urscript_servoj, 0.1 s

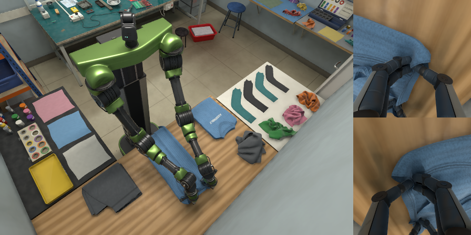R joints -12 36 53 -15 -55 -154, 724 -101 797, -4 1 -100, -99 14 4, 0, tips 0 -7 142, 12 8 144, -12 8 144. L joints -17 43 42 -22 -53 -143, 734 48 797, -4 -1 -100, 98 20 -4, 0, tips 0 7 142, 12 -9 144, -12 -7 144. Torso joints 603. Base. Camera 798 -390 2160, -38 39 -84, 63 77 7
servoj([-0.2179, 0.6346, 0.9305, -0.2684, -0.9564, -2.6939]) # right
rq_move(255) # right
set_thumb([0.000, -0.007, 0.142]) # right
set_index([0.012, 0.008, 0.144]) # right
set_middle([-0.012, 0.008, 0.144]) # right
servoj([-0.3041, 0.7483, 0.7271, -0.3824, -0.9179, -2.4888]) # left
rq_move(255) # left
set_thumb([0.000, 0.007, 0.142]) # left
set_index([0.012, -0.009, 0.144]) # left
set_middle([-0.012, -0.007, 0.144]) # left
set_torso([0.603])
set_base([0.000, 0.000, 0.0000])

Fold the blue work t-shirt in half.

servoj([-0.2184, 0.6245, 0.9495, -0.2668, -0.9674, -2.6972]) # right
set_thumb([0.000, 0.008, 0.134]) # right
set_index([0.012, -0.004, 0.139]) # right
set_middle([-0.012, -0.004, 0.139]) # right
servoj([-0.3057, 0.7339, 0.7577, -0.3780, -0.9348, -2.4946]) # left
set_thumb([0.000, -0.008, 0.134]) # left
set_index([0.012, 0.005, 0.138]) # left
set_middle([-0.012, 0.003, 0.139]) # left
